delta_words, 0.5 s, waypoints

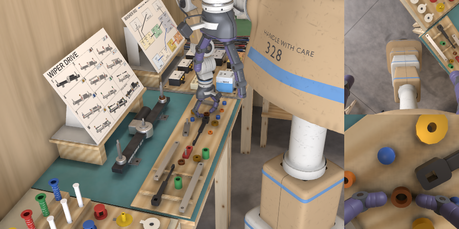R 81 916 1409, 0 100 0, -80 1 -60, 34, tips 0 -26 130, 0 25 131. L 69 389 739, 0 100 0, -54 0 84, 126, tips 0 75 146, 0 -74 147. Base. Camera 915, -4 54 84, 100 7 0

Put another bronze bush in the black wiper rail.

R down 2 tipaway 0 close 10t500505500i500495500 L right 0 tipaway 0 B500500500
